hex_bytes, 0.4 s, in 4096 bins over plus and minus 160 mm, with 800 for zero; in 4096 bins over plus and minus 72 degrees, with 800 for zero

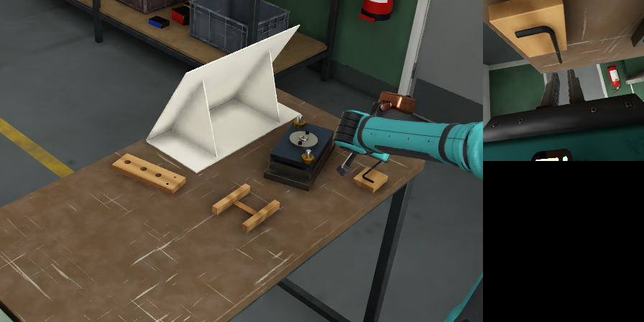R 401 953 1412, 44 66 61, -81 0 58, 16. Camera 1831, 3 58 82, 100 -6 0

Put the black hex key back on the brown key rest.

63771E5016FD7F572020D
